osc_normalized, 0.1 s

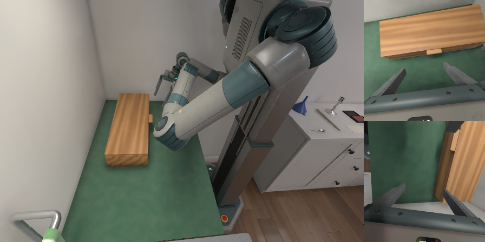R 332 -330 909, 30 1 -95, 95 0 30, 128. L 353 -98 954, 37 0 -93, 0 -100 0, 128. Camera 429 639 1546, -17 -74 -65, -98 13 12

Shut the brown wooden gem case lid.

done
